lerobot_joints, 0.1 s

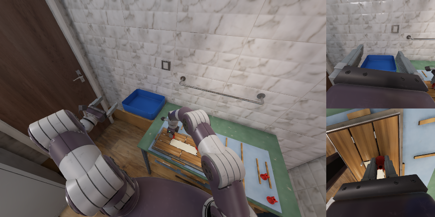R joints -28 49 24 65 0 41 133, 494 39 83, 0 0 -100, 97 -26 0, 25. L joints 60 -5 61 89 -70 -82 -160, 443 431 400, 98 -16 7, -14 -97 -21, 94. Torso joints 766. Base. Camera 23 18 826, 70 14 -70, 19 -98 0
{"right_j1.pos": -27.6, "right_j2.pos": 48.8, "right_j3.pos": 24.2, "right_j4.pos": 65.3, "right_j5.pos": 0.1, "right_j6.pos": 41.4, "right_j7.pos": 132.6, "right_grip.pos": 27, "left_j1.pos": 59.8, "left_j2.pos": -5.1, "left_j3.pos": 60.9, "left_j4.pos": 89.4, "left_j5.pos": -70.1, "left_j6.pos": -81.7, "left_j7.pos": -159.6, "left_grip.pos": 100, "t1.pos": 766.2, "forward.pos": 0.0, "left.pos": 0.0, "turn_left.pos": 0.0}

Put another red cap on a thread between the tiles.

{"right_j1.pos": -27.6, "right_j2.pos": 48.9, "right_j3.pos": 24.2, "right_j4.pos": 65.2, "right_j5.pos": 0.1, "right_j6.pos": 41.5, "right_j7.pos": 138.7, "right_grip.pos": 0, "left_j1.pos": 59.8, "left_j2.pos": -5.1, "left_j3.pos": 60.9, "left_j4.pos": 89.4, "left_j5.pos": -70.1, "left_j6.pos": -81.7, "left_j7.pos": -159.6, "left_grip.pos": 100, "t1.pos": 766.2, "forward.pos": -0.1, "left.pos": -0.1, "turn_left.pos": 0.0}
